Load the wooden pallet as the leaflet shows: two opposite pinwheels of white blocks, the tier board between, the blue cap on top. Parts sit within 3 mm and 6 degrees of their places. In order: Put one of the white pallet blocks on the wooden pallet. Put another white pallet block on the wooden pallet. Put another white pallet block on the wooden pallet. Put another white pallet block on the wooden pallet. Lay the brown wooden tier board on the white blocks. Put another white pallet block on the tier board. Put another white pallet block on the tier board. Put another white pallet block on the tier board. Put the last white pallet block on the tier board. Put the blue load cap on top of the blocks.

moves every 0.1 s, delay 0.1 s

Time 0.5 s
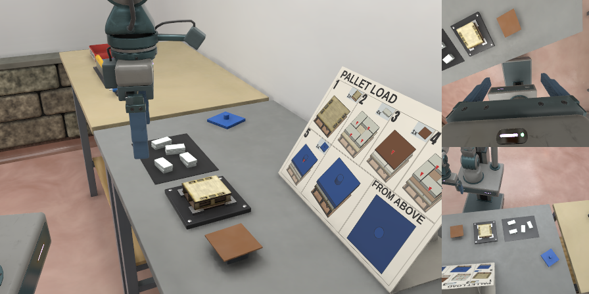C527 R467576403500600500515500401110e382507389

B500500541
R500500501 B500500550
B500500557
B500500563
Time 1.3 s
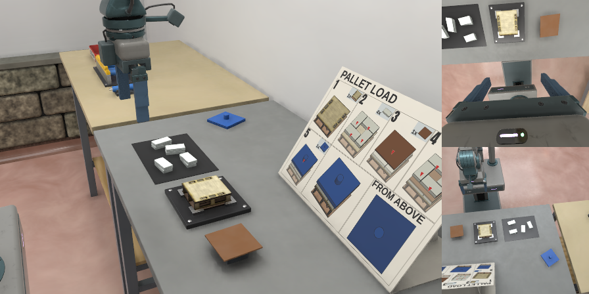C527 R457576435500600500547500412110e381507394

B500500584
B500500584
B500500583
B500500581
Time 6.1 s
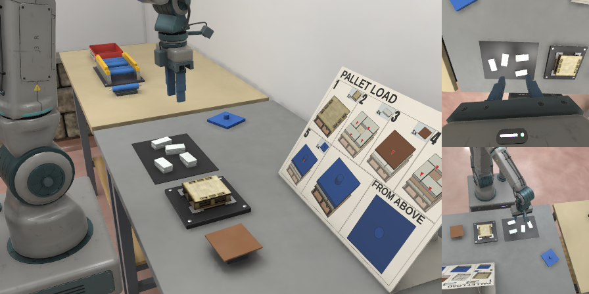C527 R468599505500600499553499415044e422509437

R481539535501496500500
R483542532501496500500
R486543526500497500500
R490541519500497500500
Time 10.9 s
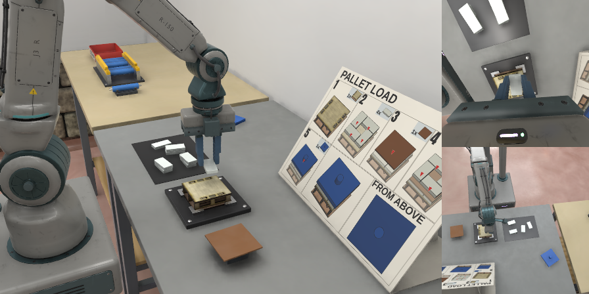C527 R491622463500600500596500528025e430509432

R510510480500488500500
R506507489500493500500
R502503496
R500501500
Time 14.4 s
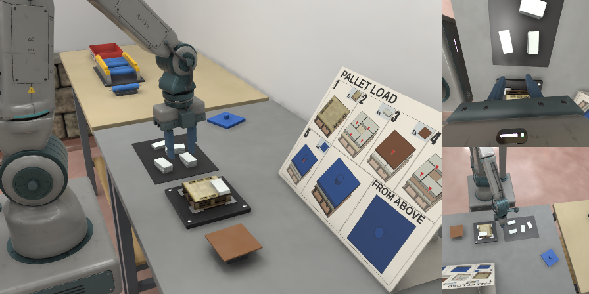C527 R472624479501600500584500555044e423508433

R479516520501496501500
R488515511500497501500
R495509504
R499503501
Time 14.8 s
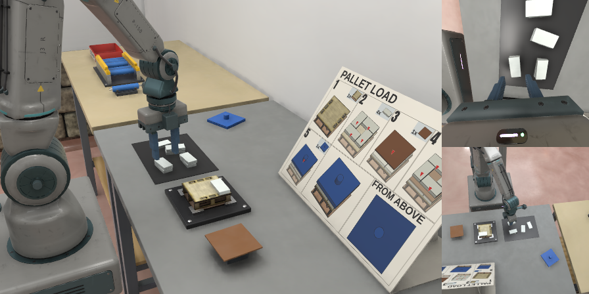C527 R463630487500600500580500560044e427509437

hold
hold
hold
hold
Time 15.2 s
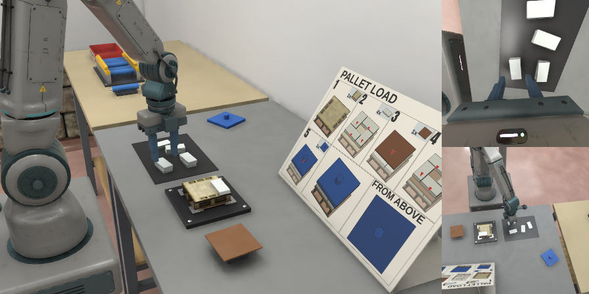C527 R462631488500600500580500560044e428510438

R501506500
R501511501
R501514501
R500513500
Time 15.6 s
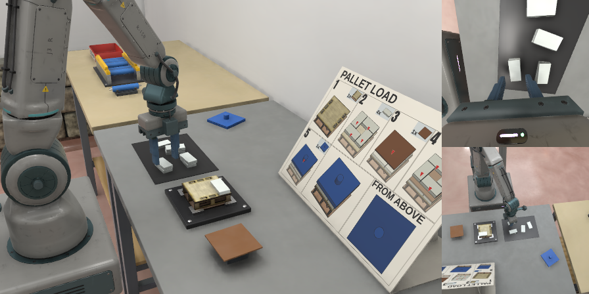C527 R463634488500600500580500560044e430510439

R500509499
R500505500
R500502500
R500501500
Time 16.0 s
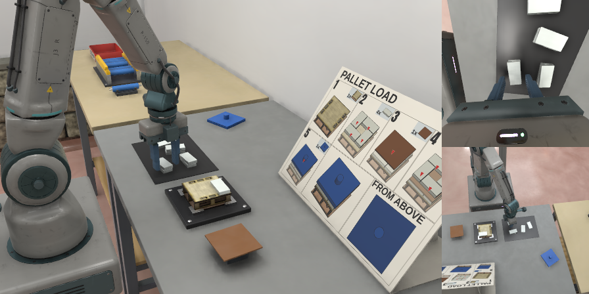C527 R463637488500600500580500560044e433511441

hold
hold
R500500500500499500475
hold
hold
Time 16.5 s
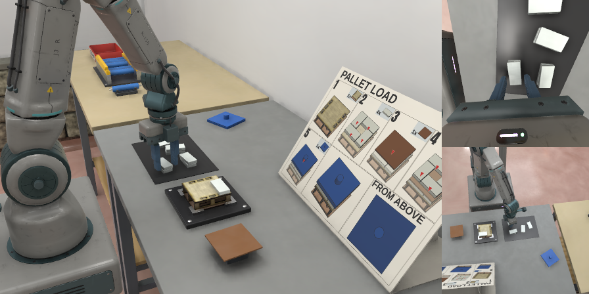C527 R463638488500600500580500561025e434511441

hold
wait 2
R501490499500501500490
R503480496500502500500
R508473485500504500500
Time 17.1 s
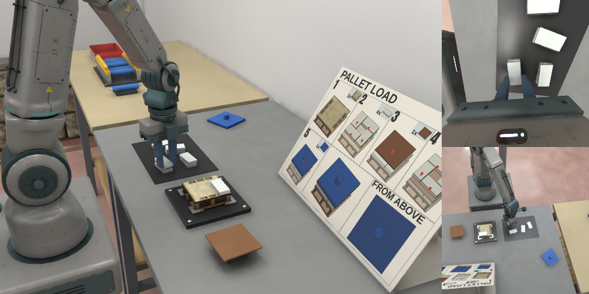C527 R463635488500600500580500560025e432511440

R514471474500505500500
R519474464500506500500
R522481459500506500500
R524489457500507500500
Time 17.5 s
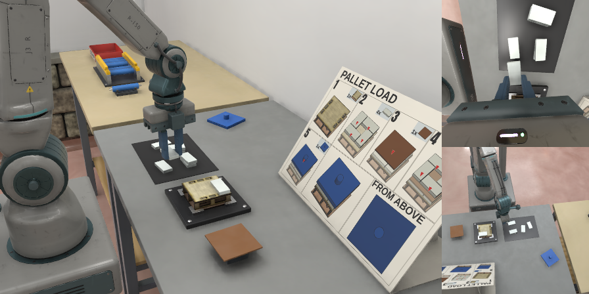C527 R469624476500600501584499554025e421508433

R524495456499507500500
R523501456499506500500
R521506460499505500500
R516510470499505499500
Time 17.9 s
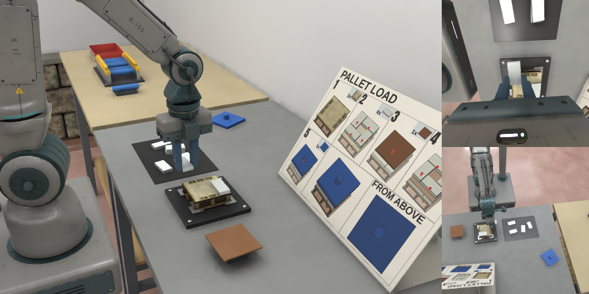C527 R479622458500600501589500546025e418508429

R510512481
R504509491500502500500
R502504498
R501501500500500500500
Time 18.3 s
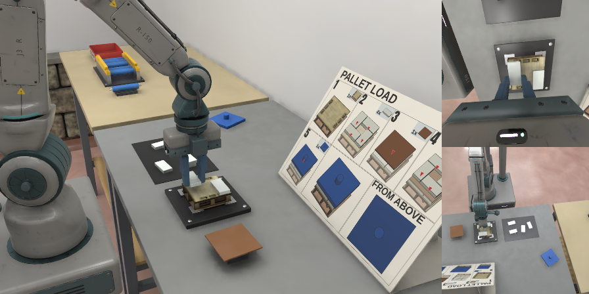C527 R483626451500600500591500541025e423508429

hold
hold
R500502500
R500505500
R500507500
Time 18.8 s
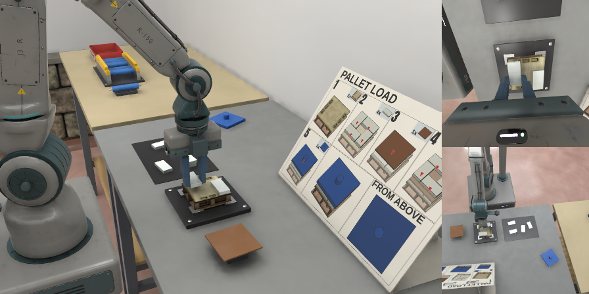C527 R483627451500600500591500542025e423508429

R500507500
R500506500
R500505500
R500504500
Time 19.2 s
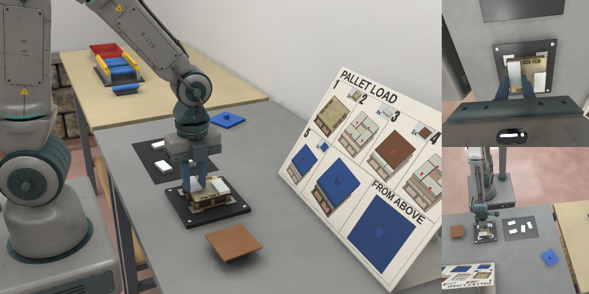C527 R483630451500600500591500542025e426509429

hold
hold
R500501500500500500519
hold
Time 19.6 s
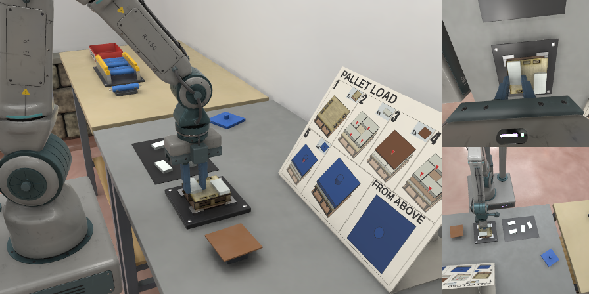C527 R483631451500600500591500542025e427509429

hold
hold
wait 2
R499491503
R499483508500499500500
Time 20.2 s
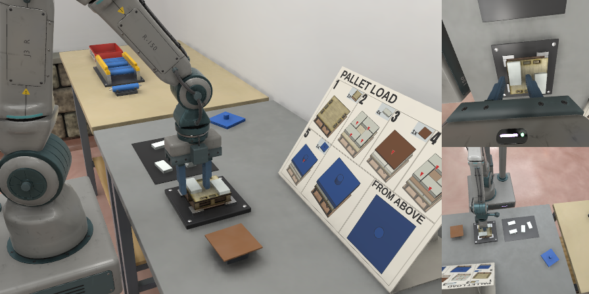C527 R483631451500600500591500542044e427509429

R497481524500498500500
R496485540500497500500
R495491549500496500500
R494497551500495500500
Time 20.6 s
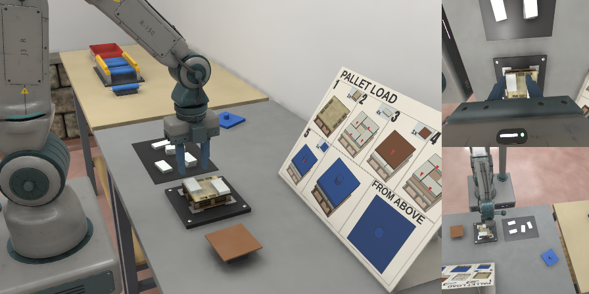C527 R482623463501600500589499545044e423508430

R494502552500495500500
R494505552500496500500
R494510547501496500500
R495514540501497501500
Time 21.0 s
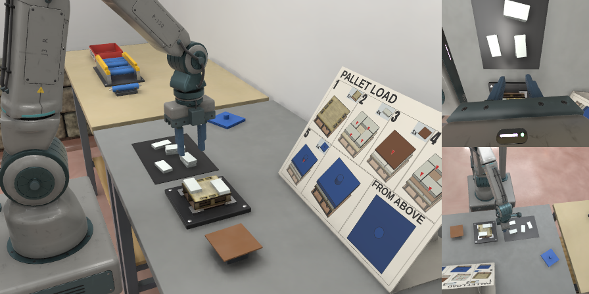C527 R479624485501600499586500551044e430510436

R497516527501498500500
R498515516501498500500
R499509506
hold
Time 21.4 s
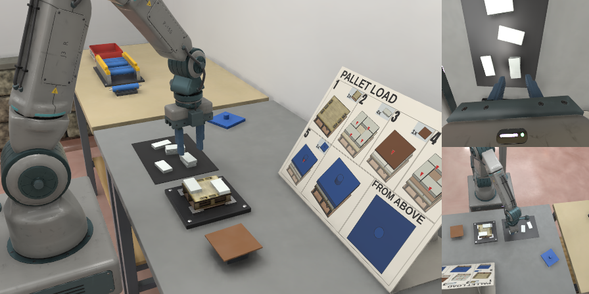C527 R478631495500600500584500554044e439513443

hold
hold
R500506500
R499511500
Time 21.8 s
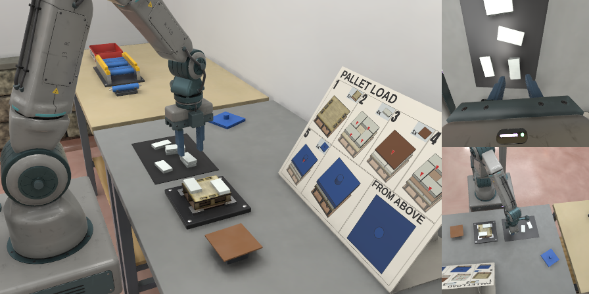C527 R478631495500600501584499554044e439513443

R499514500
R499513499
R500509499
R500505500
